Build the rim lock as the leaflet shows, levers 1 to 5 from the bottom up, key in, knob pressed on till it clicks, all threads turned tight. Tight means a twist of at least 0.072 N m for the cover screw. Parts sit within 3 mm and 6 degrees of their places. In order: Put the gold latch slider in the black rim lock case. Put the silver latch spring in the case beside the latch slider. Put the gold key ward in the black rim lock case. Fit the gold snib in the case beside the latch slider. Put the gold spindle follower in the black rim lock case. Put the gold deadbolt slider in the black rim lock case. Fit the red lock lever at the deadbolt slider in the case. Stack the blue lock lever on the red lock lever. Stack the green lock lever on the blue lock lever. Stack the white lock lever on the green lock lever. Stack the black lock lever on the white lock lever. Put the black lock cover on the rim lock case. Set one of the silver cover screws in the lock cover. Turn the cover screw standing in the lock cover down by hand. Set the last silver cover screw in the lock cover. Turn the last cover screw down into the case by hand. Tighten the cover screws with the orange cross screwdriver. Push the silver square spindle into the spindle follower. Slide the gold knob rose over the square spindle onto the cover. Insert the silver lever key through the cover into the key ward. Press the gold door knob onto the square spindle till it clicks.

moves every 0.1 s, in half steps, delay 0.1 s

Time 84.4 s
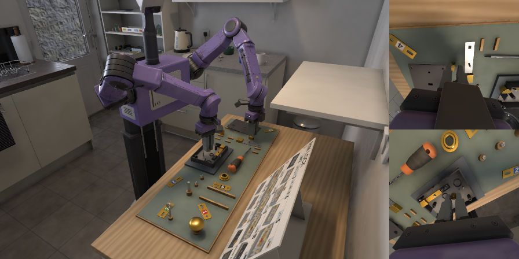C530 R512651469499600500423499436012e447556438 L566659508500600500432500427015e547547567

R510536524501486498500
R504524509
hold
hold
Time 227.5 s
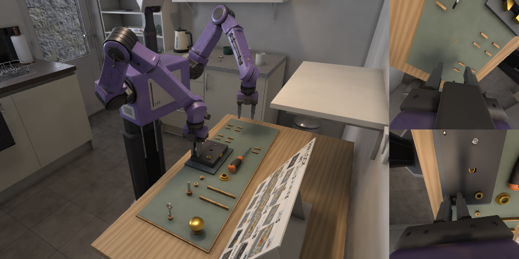C530 R498656465500600500598500480016e441541449 L558642521500600500401500514052e533535582

R501500498500354500500
R501500498500354500500e478556428
R500500500500354500500
R500500500500354500500e481558439
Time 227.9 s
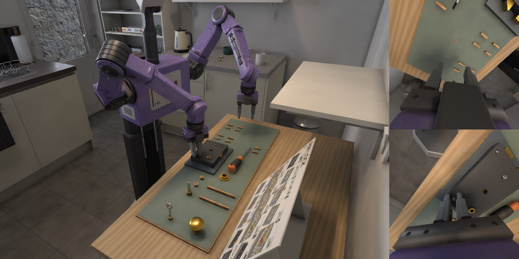C530 R498656465500600500582500557016e437549438 L558642521500600500401500514052e533535582

R500500500500352500500
R500500500500352500500e484560447
R501500498500352500500
R501500498500352500500e487556458
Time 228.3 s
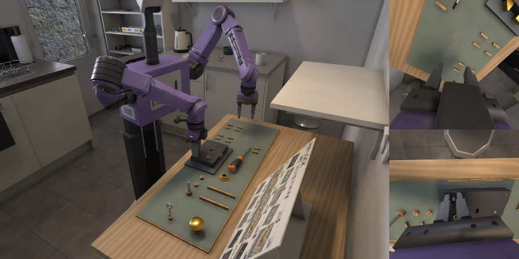C530 R498656465500600500515500599016e435558430 L558642521500600500401500514052e533535582

R501500498500354500500
R500500500500354500500e488554468
R500500500500352500500
R499500502500352500500e491552475
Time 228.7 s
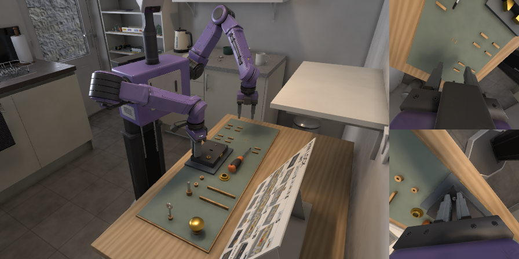C530 R498656465500600500439500579016e433567425 L558642521500600500401500514052e533535582

R500500500500352500500
R500500500500352500500e490552476
R498500499500352500500
R498500499500352500500
